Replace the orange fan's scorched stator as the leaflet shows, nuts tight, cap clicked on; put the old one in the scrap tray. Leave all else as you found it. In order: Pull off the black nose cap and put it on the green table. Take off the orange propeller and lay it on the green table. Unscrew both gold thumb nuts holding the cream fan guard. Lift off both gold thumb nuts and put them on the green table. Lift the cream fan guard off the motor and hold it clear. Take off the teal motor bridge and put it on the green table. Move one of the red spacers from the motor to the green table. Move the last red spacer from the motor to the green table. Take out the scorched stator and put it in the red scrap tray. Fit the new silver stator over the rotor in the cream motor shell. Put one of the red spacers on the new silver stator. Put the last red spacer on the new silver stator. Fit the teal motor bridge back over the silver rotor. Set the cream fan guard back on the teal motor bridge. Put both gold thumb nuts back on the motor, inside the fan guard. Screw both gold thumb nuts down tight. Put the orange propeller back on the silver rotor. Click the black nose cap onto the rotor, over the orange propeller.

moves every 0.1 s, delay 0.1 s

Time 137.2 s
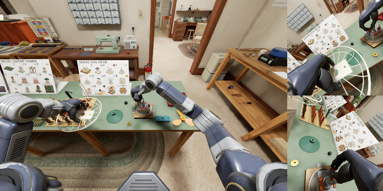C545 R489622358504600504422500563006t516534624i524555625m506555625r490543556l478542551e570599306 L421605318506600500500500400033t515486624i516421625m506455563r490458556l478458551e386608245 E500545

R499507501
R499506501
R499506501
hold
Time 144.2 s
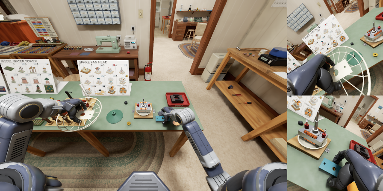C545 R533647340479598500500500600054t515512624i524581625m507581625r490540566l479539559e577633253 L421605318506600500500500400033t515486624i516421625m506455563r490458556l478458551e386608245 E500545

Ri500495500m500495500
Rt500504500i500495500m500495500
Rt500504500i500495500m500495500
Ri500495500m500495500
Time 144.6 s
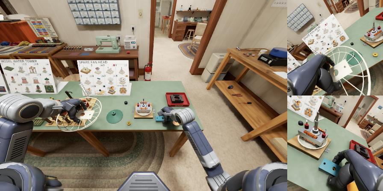C545 R533647340479598500500500600042t515518624i524575625m506575625r490540566l479539559e577633253 L421605318506600500500500400033t515486624i516421625m506455563r490458556l478458551e386608245 E500545

Rt500504500i500495500m500495500
Rt500502500i500499500m500499500
Rt500508499i499498500m500497499r500500498l500500499
Rt501514497i499495499m500495498r500500497l501500497
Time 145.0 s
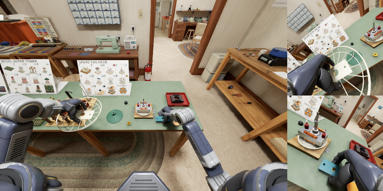C545 R533647340479598500500500600037t515519625i524571626m507572626r490540566l479539559e577633253 L421605318506600500500500400033t515486624i516421625m506455563r490458556l478458551e386608245 E500545

R499499502t501515497m500494498r500500497
R499488502t501515497i499491498m499492498r500500497l501501497
R499475501r500500497e514492515
R499468501r500500497l500500498e518488521
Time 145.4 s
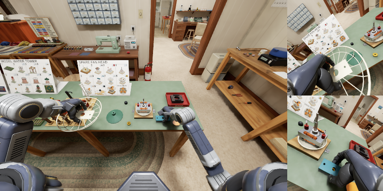C545 R533645340479598500500500600035t515521624i523572626m506572625r490540563l479540556e578632255 L421605318506600500500500400033t515486624i516421625m506455563r490458556l478458551e386608245 E500545

R499464501r500500497l500500498
R498460501
R497457502r500501497l500501498
R494459504
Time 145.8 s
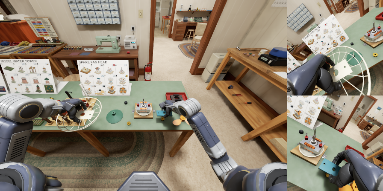C545 R533629340479598500501500600035t515521624i523571625m506571626r490540559l479540554e585625267 L421605318506600500500500400033t515486624i516421625m506455563r490458556l478458551e386608245 E500545

R488465507e507475534
R476477514i500492498r500501499l500501498e499477534
R466489520e489482532
R460496524500499500500
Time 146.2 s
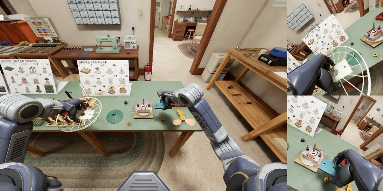C545 R527613343479598500500500600035t515521624i523571625m506571626r490541557l478541552e586614284 L421605318506600500501500400033t515486624i516421625m506455563r490458556l478458551e386608245 E500545

R458498525t500515497r499502499
R457499524
R459499524
R467503519
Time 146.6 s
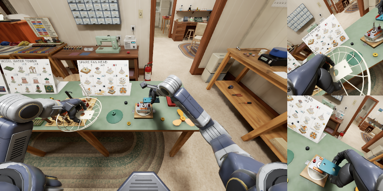C545 R509612353479598499499500600035t515521624i524571625m506571626r490543556l478542550e576607298 L421605318506600500501500400033t515486624i516421625m506455563r490458556l478458551e386608245 E500545

R478507514e491495507
R489506508
hold
hold
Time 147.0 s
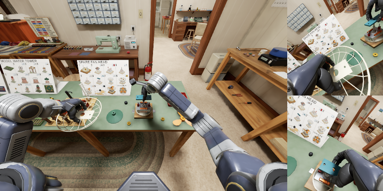C545 R499613358479598500500500600035t515521624i524571625m506571626r490543556l478542550e569603303 L421605318506600500501500400033t515486624i516421625m506455563r490458556l478458551e386608245 E500545

hold
R499505502500501500500
R499509503
R499512502
